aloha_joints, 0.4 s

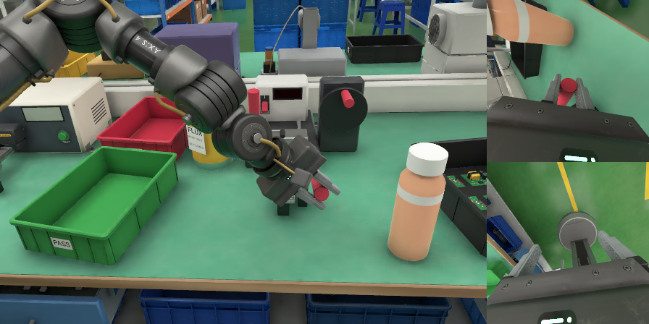R joints 153 -7 -120 103 -33 52 -149, 386 43 232, 0 0 -100, 0 -100 0, 110. L joints -36 129 8 99 -31 -16 63, 608 609 104, 63 35 -70, -62 -31 -72, 27. Torso joints 615. Camera 618 25 511, -23 83 -50, 97 24 -5
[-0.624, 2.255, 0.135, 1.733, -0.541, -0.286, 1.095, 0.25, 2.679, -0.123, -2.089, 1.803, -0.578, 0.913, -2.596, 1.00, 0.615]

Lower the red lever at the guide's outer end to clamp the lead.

[-0.690, 2.289, 0.123, 1.782, -0.527, -0.432, 1.056, 0.00, 2.680, -0.122, -2.087, 1.806, -0.577, 0.912, -2.594, 1.00, 0.615]
